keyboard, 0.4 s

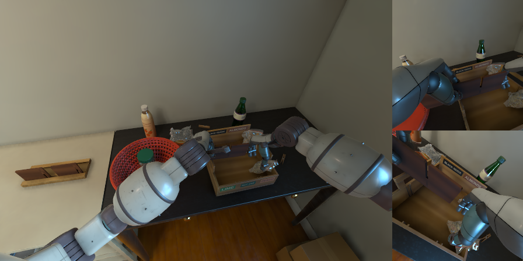R 280 666 497, 2 98 -20, -26 20 94, 72, tips 21 12 153, 30 104 154, 6 105 154. L 68 594 484, 38 90 20, 21 13 -97, 0, tips 21 -46 153, 30 -66 154, 6 -67 154. Base. Head 12 44. Camera 1528, 0 69 72, 100 0 0

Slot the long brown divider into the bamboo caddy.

R> d4 f44 w2 x1 L> x1
